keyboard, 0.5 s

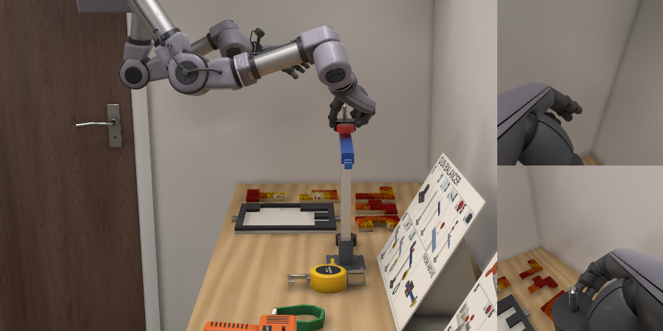R 224 314 1783, -22 83 51, 91 -1 41, 51, tips 16 13 125, 23 80 126, 5 79 126, -12 43 56, -28 40 51. L 149 237 2259, 79 58 -19, -38 22 -90, 96, tips 15 12 123, 26 -105 124, 5 -106 125, -16 -106 122, -40 -102 103. Base. Camera 650, -1 23 97, 100 3 0

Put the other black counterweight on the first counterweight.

R> a8 r72 s10 z26 thumb -1 -10 0 index 2 12 0 middle 0 12 0 ring 0 -2 9 little 0 -2 7
